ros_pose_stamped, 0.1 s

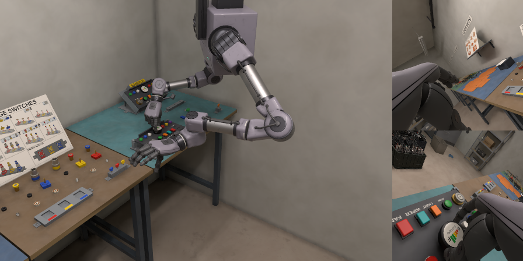R 301 -177 75, 1 1 -100, 40 92 1, 29, tips 15 16 124, 23 76 125, 5 45 63, -12 43 56, -28 40 51. L 379 374 228, 60 22 -77, -72 -26 -64, 96, tips 15 12 123, 26 -105 124, 5 -106 125, -16 -106 122, -40 -102 103. Base. Camera 385 1460 981, -15 -86 -49, -99 17 1
right_pose: {position: {x: 0.3006, y: -0.1766, z: 0.0752}, orientation: {x: 0.205, y: 0.979, z: 0.006, w: 0.001}}
right_gripper: {position: 0.0292}
right_thumb: {thumb_x: 0.0150, thumb_y: 0.0162, thumb_z: 0.1244}
right_index: {index_x: 0.0231, index_y: 0.0762, index_z: 0.1255}
right_middle: {middle_x: 0.0050, middle_y: 0.0446, middle_z: 0.0627}
right_ring: {ring_x: -0.0118, ring_y: 0.0430, ring_z: 0.0556}
right_little: {little_x: -0.0277, little_y: 0.0398, little_z: 0.0507}
left_pose: {position: {x: 0.3786, y: 0.3736, z: 0.2276}, orientation: {x: -0.769, y: 0.541, z: -0.197, w: 0.279}}
left_gripper: {position: 0.0960}
left_thumb: {thumb_x: 0.0150, thumb_y: 0.0120, thumb_z: 0.1231}
left_index: {index_x: 0.0259, index_y: -0.1055, index_z: 0.1244}
left_middle: {middle_x: 0.0050, middle_y: -0.1062, middle_z: 0.1253}
left_ring: {ring_x: -0.0161, ring_y: -0.1063, ring_z: 0.1217}
left_little: {little_x: -0.0397, little_y: -0.1020, little_z: 0.1032}
base: {forward: 0.0000, left: 0.0000, turn_left: 0.000}

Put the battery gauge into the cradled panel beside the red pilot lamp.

right_pose: {position: {x: 0.3006, y: -0.1766, z: 0.0682}, orientation: {x: 0.205, y: 0.979, z: 0.006, w: 0.001}}
right_gripper: {position: 0.0136}
right_thumb: {thumb_x: 0.0178, thumb_y: 0.0343, thumb_z: 0.1213}
right_index: {index_x: 0.0221, index_y: 0.0583, index_z: 0.1216}
right_middle: {middle_x: 0.0050, middle_y: 0.0446, middle_z: 0.0626}
right_ring: {ring_x: -0.0116, ring_y: 0.0426, ring_z: 0.0560}
right_little: {little_x: -0.0274, little_y: 0.0399, little_z: 0.0506}
left_pose: {position: {x: 0.3784, y: 0.3734, z: 0.2274}, orientation: {x: -0.769, y: 0.541, z: -0.197, w: 0.279}}
base: {forward: -0.0001, left: 0.0001, turn_left: 0.000}
